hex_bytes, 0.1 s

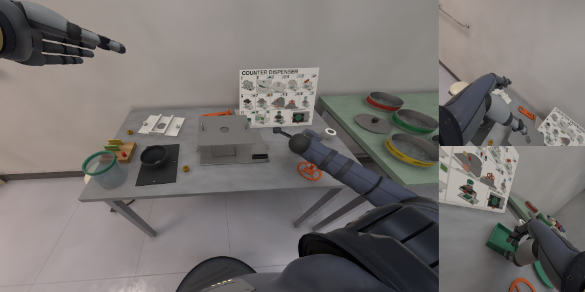R 386 520 496, 26 93 27, 66 -38 65, 16, tips 15 31 125, 24 63 126, 6 62 125, -10 40 66, -22 39 60. L -216 75 329, 55 44 70, 79 -2 -61, 96, tips 15 12 123, 21 -106 124, 4 -106 125, -13 -107 122, -28 -104 102. Base. Head -21 47. Camera 568, 0 73 68, 100 0 0

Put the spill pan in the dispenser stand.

7FB7FC814800800800D3E800800800800800800800800800800800800800800800800800800800800800000800800800800800800800800800800800800800800800800800800800800
